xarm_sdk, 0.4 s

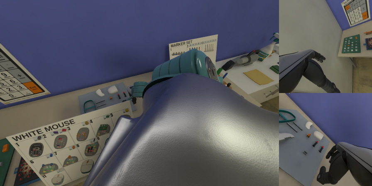R 262 -444 877, 0 0 -100, 70 -72 0, 18, tips 17 23 107, 17 70 108, 7 44 74. L 399 459 1240, 0 0 -100, -100 0 0, 96, tips 15 12 123, 21 -106 124, 4 -106 125. Base. Head -69 51. Camera 66 -71 1454, 23 -59 -78, -93 -36 0
right.set_servo_cartesian([262.1, -443.6, 876.9, 179.9, 0.1, 44.2])
right.set_gripper_position(163)
right.move_thumb(16.7, 23.4, 106.8)
right.move_index(16.9, 69.9, 107.6)
right.move_middle(6.6, 43.7, 73.9)
left.set_servo_cartesian([399.1, 459.0, 1239.7, 180.0, 0.0, -90.0])
left.set_gripper_position(850)
left.move_thumb(15.1, 12.0, 123.1)
left.move_index(21.2, -105.7, 124.2)
left.move_middle(4.1, -106.2, 125.3)
base.move(0.0, 0.0, 0.0)
head.move(-68.9, 51.1)

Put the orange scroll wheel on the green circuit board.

right.set_servo_cartesian([337.6, -434.2, 866.5, 179.9, 0.1, 45.5])
right.set_gripper_position(164)
right.move_thumb(16.7, 23.5, 106.7)
right.move_index(16.7, 70.0, 107.5)
right.move_middle(6.6, 43.7, 74.1)
left.set_servo_cartesian([399.5, 459.0, 1239.5, 179.9, 0.0, -90.0])
